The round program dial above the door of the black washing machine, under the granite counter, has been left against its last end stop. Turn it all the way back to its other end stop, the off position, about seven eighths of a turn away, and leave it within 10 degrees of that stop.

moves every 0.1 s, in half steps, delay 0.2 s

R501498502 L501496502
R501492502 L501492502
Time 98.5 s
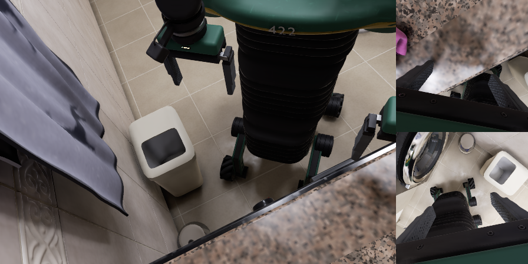C559 R476630349500600500406500534110e484510408 L557635300500600500406500534110e572516358

R501478502e500482500 L501478502e500482500
R499464503e499466496 L499464503e499466496
R499462503e500460494 L499462503e498460494
R501472502e500472496 L501472502e499472496
R501486502e499488498 L501484502e499488498
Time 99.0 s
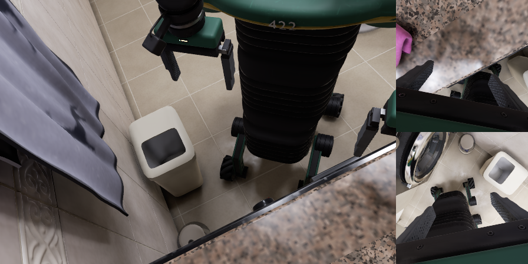C559 R476624349500600500406500534110e484504408 L557629300500600500406500534110e572510358

hold
hold
hold
hold
B495502500
B482506500
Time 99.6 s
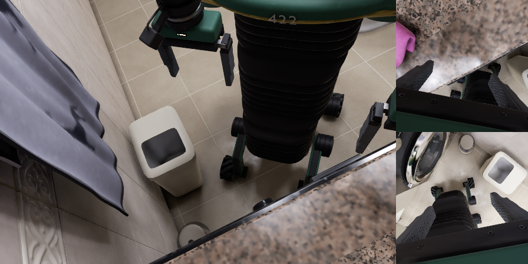C559 R476623349500600500406500534110e484502408 L557628300500600500406500534110e572509358

B469510500
B461512500
B462512500
B471509500
B486504500
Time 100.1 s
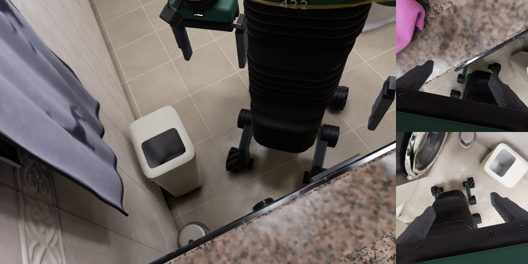C559 R487622364500600500406500534110e494502421 L568627314500600500406500534110e582508372

hold
hold
hold
hold
hold
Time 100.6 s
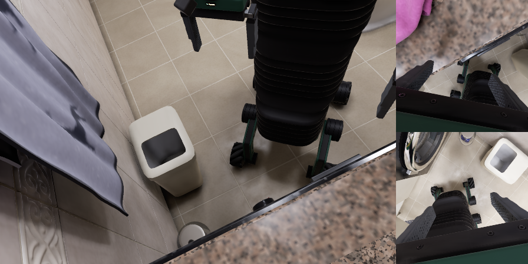C559 R488623365500600501406500534110e496503424 L569628316500600501406500534110e584509374

L503498501
hold
hold
hold
hold
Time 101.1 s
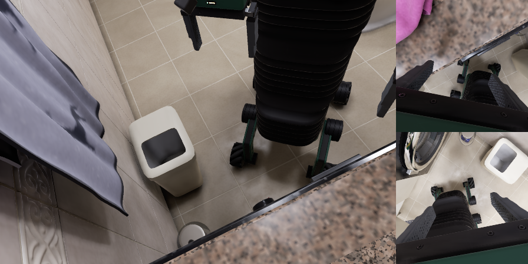C559 R489623366500600500406500534110e497502424 L570628316500600500406500534110e584509374

hold
R501502502502504499500
R503510503503514497500
R508518503506524493500
R510526505509532490500
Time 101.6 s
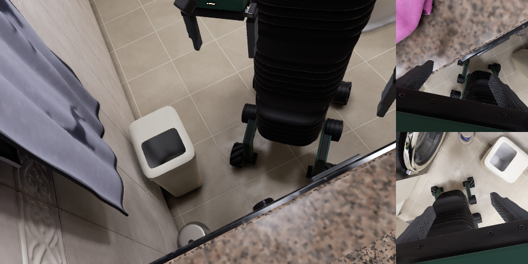C559 R489624366501600502408500538110e496503422 L570628316500600500406500534110e584509374

R514536503513542489500e483516451
R519544505516554485500e473522442
R524552506520564484500e467528438
R530556506523572482500e461538432
R536560505528580478500e451546429
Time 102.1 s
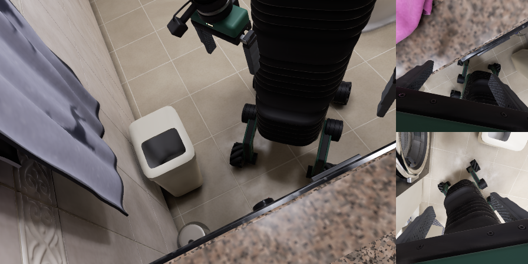C559 R494635367515598512433502574110e491508409 L570628316500600500406500534110e584508374

R544562502532586477500e439556431
R549562498537594475500e428568436
R555560492545600472500e418578442
R558554484551604470500e409588452
R559546475557608465500e403598465
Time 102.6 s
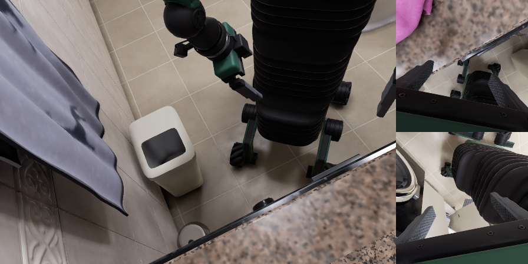C559 R506652366549586517508476597110e475524390 L570628316500600500406500534110e584509374

R559538464562608461500e398606481
R554528451567608457500e397614499
R545518438571606451500e401620515
R532510428573604444500e406622530
R516504419573598440500e416622543
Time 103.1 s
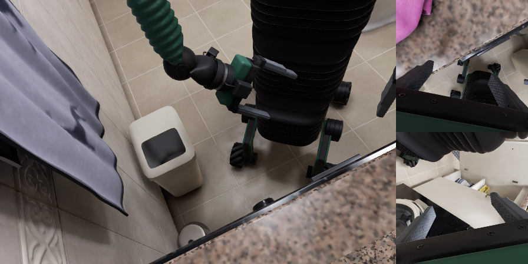C559 R521663355583555494555420523110e450553386 L570628316500600500406500534110e584509374

R498498411571592434500e428626553
R482494408568586431500e441622563
R466492412564580428500e455616567
R453494417559572426500e468608568
R443496425551566427500e480600565
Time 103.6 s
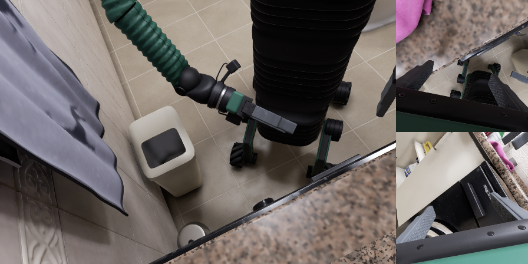C559 R519663331582521447482421441110e433584399 L570627316500600500406500534110e584508374

R438496434544558430500e490592564
R436498445534550433500e498580556
R439500457528544440500e503566548
R444502466523536448500e507556540
R454504475516528457500e508544533
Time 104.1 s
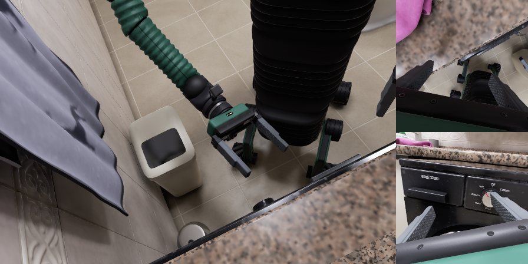C559 R503663314554503416418480446110e430606415 L570628316500600500406500534110e584509374

R466502483511520468500e507534525
R477500492507514480500e505520518
R490498497
hold
R501498502500500500500
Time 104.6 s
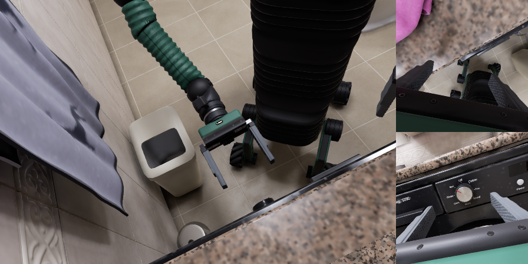C559 R495664310540500408409507460110e432614420 L570627316500600500406500534110e584508374

hold
hold
R510498481500500500484
R517498459500500500469
R522500445
R525500437500502500483
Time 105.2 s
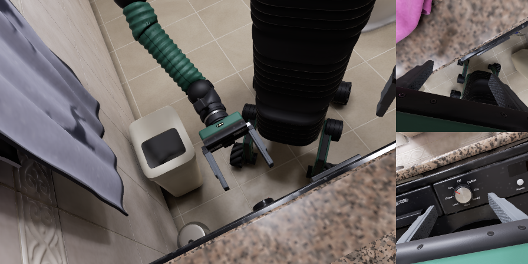C559 R496665306540500408409508460087e434615417 L570627316500600500406500534110e584508374

R525500441
R523498453
R515496466501500502500
R511498479
R505498490
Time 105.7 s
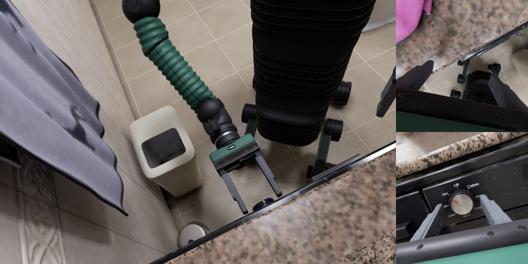C559 R502665291540500408408508460070e441618406 L570628316500600500406500534110e584508374

R501498497500500500497
R501496502
hold
R501496502500500500477
hold
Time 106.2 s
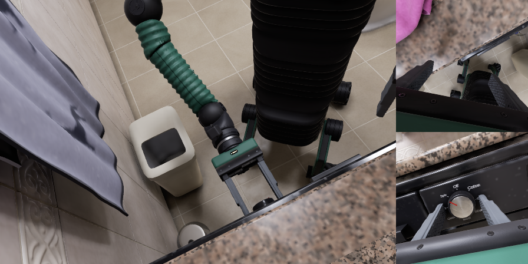C559 R502665290540500408408507460067e442618405 L570628316500600500406500534110e584508374

hold
R501496502499500503500
R501496502492500518500
R501496502484500536500
R501496502474500559490
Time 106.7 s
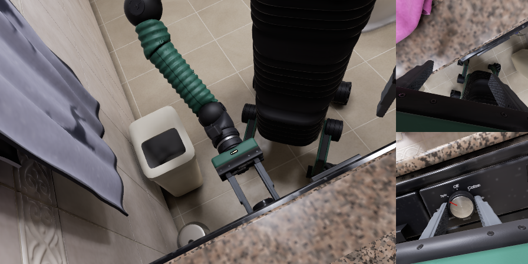C559 R502665290540500408408501460051e441618405 L570628316500600500406500534110e584508374

R501496502466500578500
R501496502462500590500
R503498501458500596500
R503498501456500598500
R503498503457500600500
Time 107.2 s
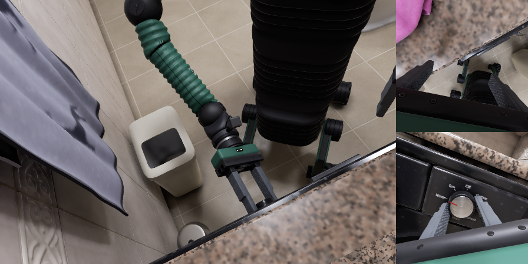C559 R502665290540500408435430472051e442618405 L570628316500600500406500534110e584508374

R503498503457500600500
R503500503457500600500
R503500503457500600500
R503500503457500600500
R503502503457500600500
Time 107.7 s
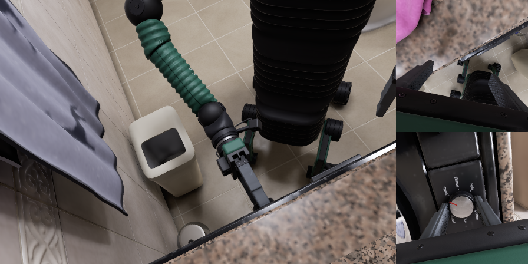C559 R502665290539500408521403509051e442619406 L570627316500600500406500534110e584508374

R503502503457500600500
R503502503457500600500
R503504501459500599500
R503504501460500601500
R503504501460500601500
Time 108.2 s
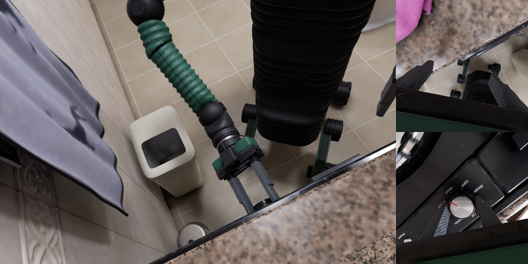C559 R502664290539499408584459536051e442620407 L570627316500600500406500534110e584508374

R501504502460500601500
R501504502459502599500
R500504500459502599500e501504502
R500504500458502602500
R498504501457502600500
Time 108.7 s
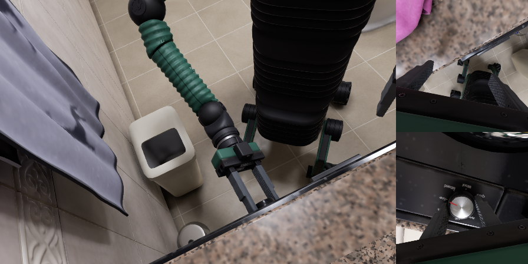C559 R503664290540499408570565530051e442622408 L570628316500600500406500534110e584509374

R498502501457502600500
R498502501457502600500
R497502499458502598500
R497500499461500588500
R497500499467500575500
